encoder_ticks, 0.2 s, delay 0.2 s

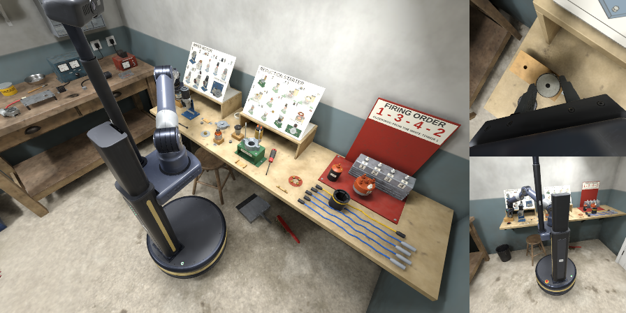R joints -48 69 40 0 51 0, 536 535 902, 23 26 -94, 75 -66 0, 48. Torso joints 536. Base. Camera -321 -719 1771, 53 44 -73, 63 -77 0
1498,2834,2499,2049,2630,2044,48,536,0,0,2048

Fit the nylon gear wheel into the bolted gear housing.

1496,2781,2473,2042,2711,2048,39,536,0,0,2048
